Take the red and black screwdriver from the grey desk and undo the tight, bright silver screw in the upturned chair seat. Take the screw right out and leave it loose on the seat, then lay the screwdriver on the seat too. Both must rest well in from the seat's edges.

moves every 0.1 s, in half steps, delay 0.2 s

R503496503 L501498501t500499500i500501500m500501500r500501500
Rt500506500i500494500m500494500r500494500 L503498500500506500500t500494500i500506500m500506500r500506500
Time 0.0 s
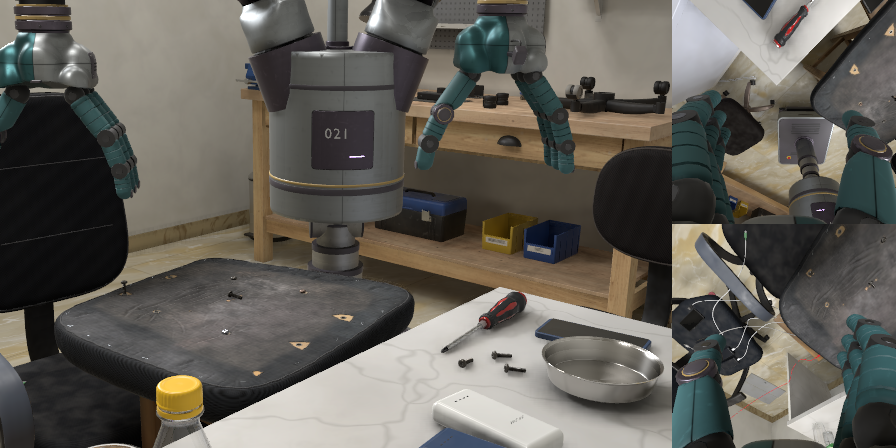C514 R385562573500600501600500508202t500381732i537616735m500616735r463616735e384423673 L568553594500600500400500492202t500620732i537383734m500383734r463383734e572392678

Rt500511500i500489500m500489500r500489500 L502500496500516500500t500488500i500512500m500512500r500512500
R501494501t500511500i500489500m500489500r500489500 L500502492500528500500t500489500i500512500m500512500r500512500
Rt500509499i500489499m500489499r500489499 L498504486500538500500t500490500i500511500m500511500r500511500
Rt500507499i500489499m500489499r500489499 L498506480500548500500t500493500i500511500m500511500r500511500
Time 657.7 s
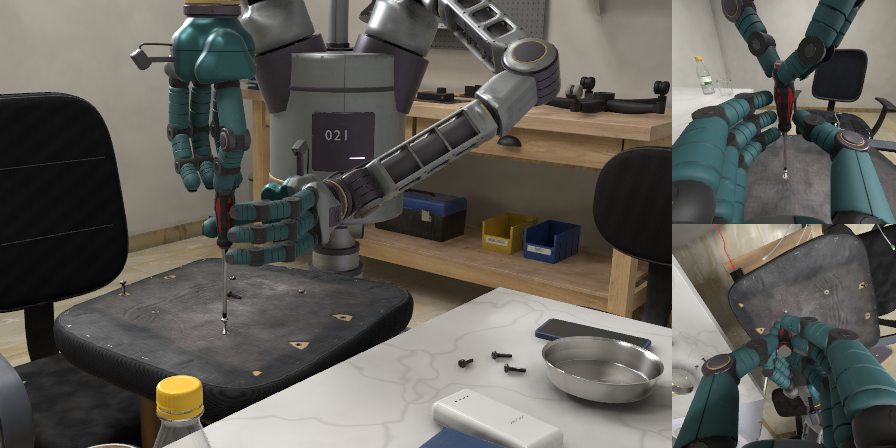C514 R454556554500600500432500573021t500476731i537507732m500524735r463515734e452414653 L459579559440501420420500560031t500532732i537467734m500472735r463477735e599522668

R511498498499390499500 L500494503i500503500
R511498501499392499500 L500492503
R514498504499392499500e462518494
R512498508499392499500 L501494501
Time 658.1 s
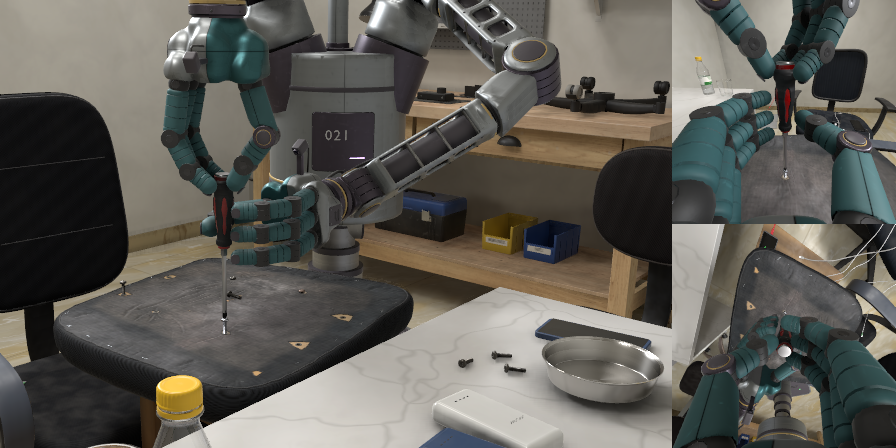C514 R456556553500600500400500498021t500476731i537507732m500524735r463515734e446416652 L459578559440501420420500560036t500533732i537468734m500470734r463470735e599521667

R511498509499392499500
R509498510499392499500 L501494501
R508498512499392499500
R506500513501394499500
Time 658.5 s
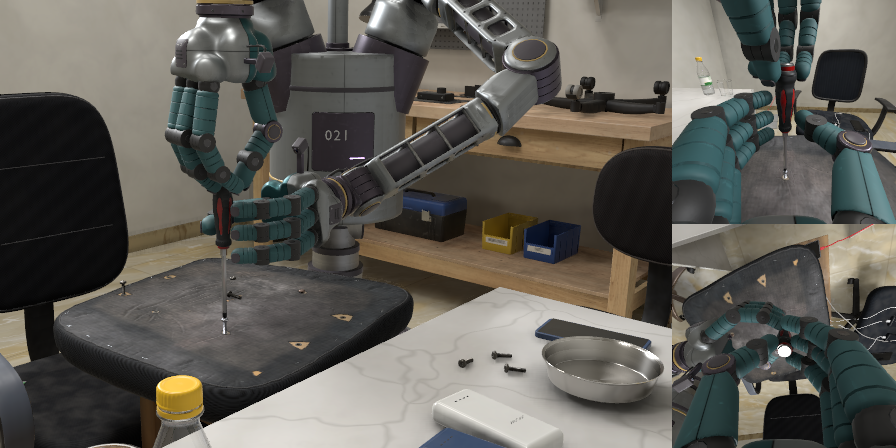C514 R458556554499600500434499425021t500476731i537507732m500524735r463515734e439417653 L459578559440501420420500560036t500533732i537469734m500470734r463470735e599521667

R502500514501396499500
R499500514500398500500
R498498515500398500500e460520498
R498498515501396499500
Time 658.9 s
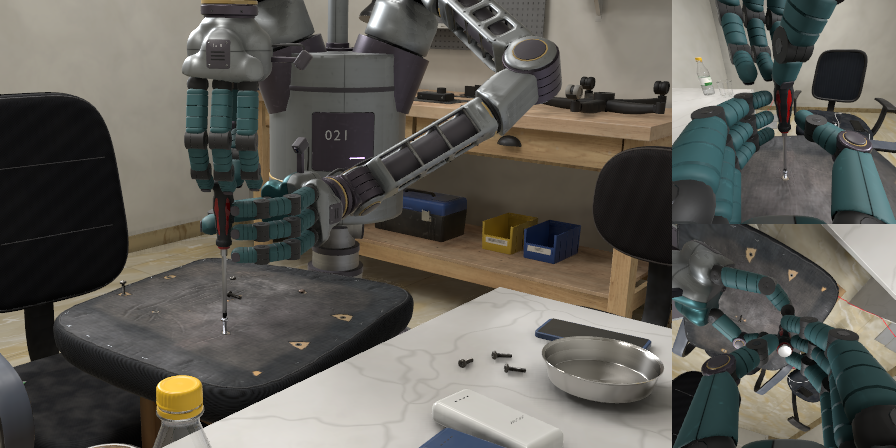C514 R459556556500600500509500400020t500476731i537507732m500524735r463515734e432417653 L459578559439501420420500561036t500533732i537469734m500470734r463470735e599521667

R494500511501396499500
R491500511501398499500
R491500511500400500500
R491500508500402500500
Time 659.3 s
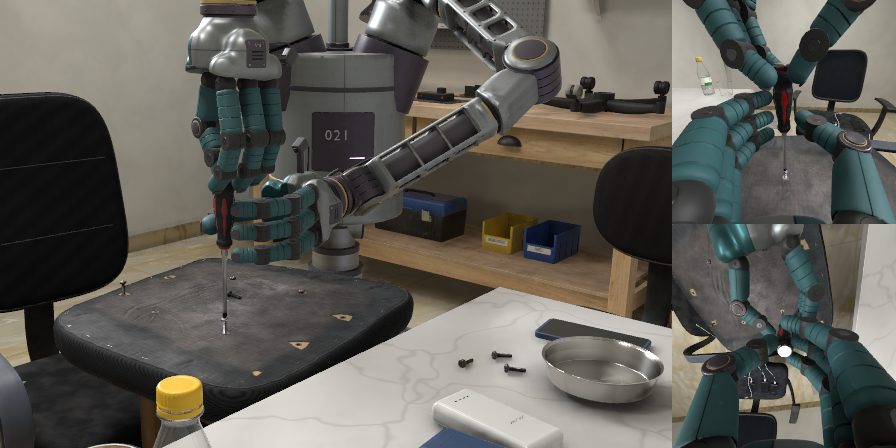C514 R458556559500600500577500437020t500476731i537507732m500524735r463515734e423420654 L459578559439501420420500561036t500533732i537469734m500470734r463470735e599521667

R488500505500402500500
R489500502500402500500
R489500502500402500500e469538493
R490500501500402500500
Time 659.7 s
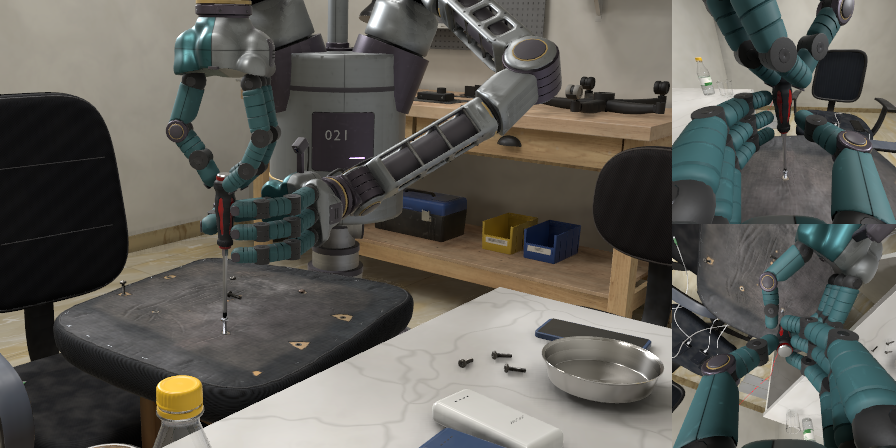C514 R456556559500600499600500508020t500476731i537507732m500524735r463515734e417423655 L459578559439501420420500561036t500533732i537469734m500470734r463470735e599521667

R490500498500402500500
R493500495500404500500
R495500494500406500500
R496500493500406500500
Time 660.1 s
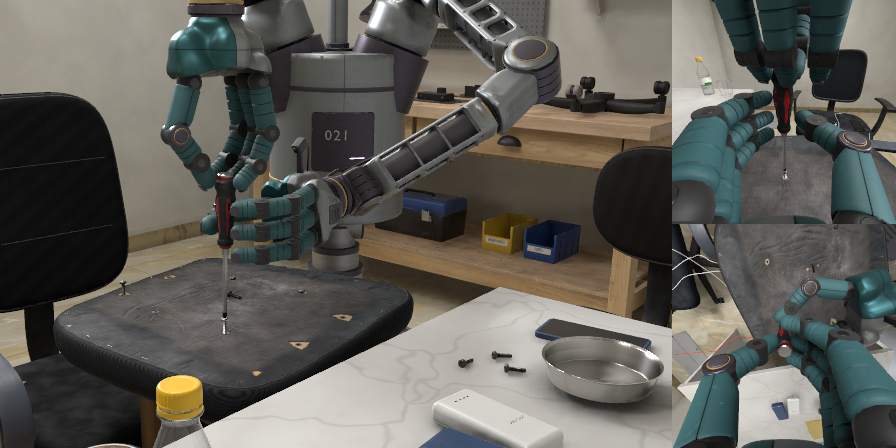C514 R454556559500600500567500574020t500476731i537507732m500524735r463515734e411428655 L459578559440501420420500561036t500533732i537469734m500470734r463470735e599521667

R497500494499406501500e487544488
R499500496499434501500
hold
R501500501 L501496501
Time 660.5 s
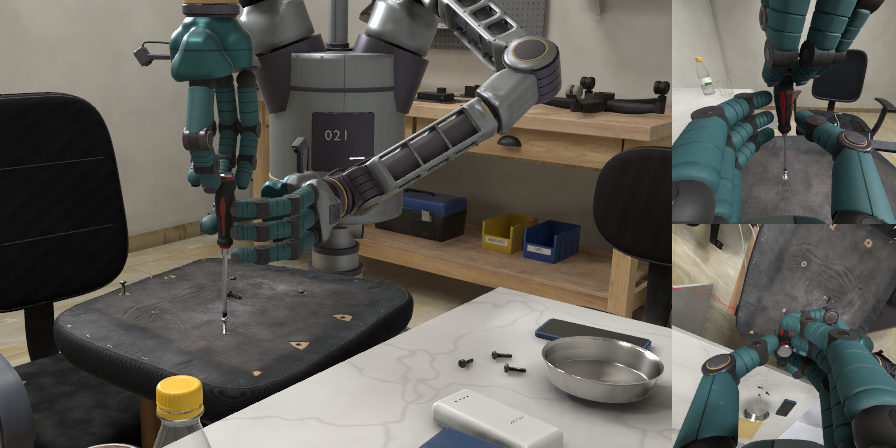C514 R453556557500600500504500600020t500476731i537507732m500524735r463515734e407434654 L459578559440501420420500561036t500533732i537469734m500470734r463470735e599521667

hold
Lt500499500r500502500
R501500501500500500500 Lt500495500i500504500m500504500r500506500
hold
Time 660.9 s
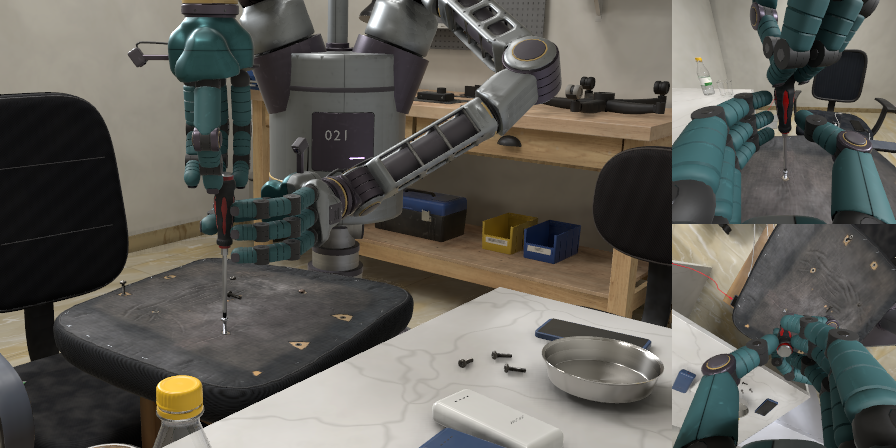C514 R453556556500600500499500600020t500476731i537507732m500524735r463515734e407434654 L459578559439501420420500561036t500533732i537469734m500470734r463470735e599521667

R501500504 Lt500495500i500505500m500504500r500506500
Lt500495500i500505500m500504500r500506500
Lt500495500i500500501m500504500r500506500
Lt500499500i500499500m500504500r500506500
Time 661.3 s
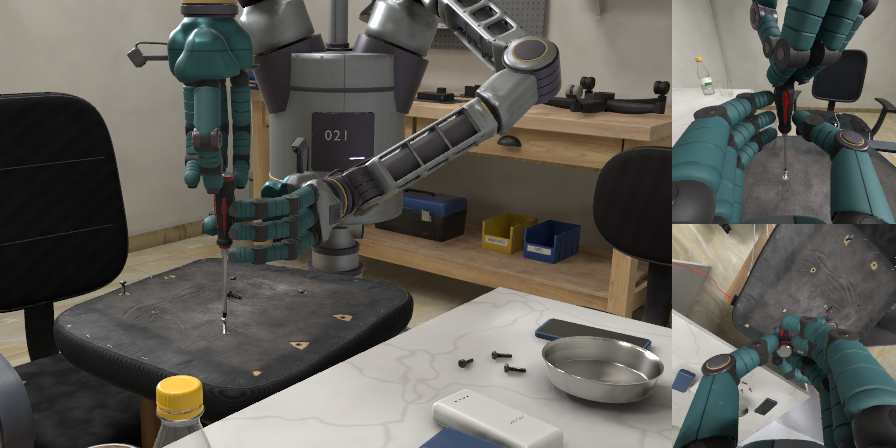C514 R453556557501600500499500600020t500476731i537507732m500524735r463515734e407435654 L459578559440501420420500560025t500527732i537473735m500475734r463478735e599521667

Lm500504501r500506500
Lt500501500m500504501r500506500
Lm500505500r500506500
Lt500496499i500502500m500501499r500501499
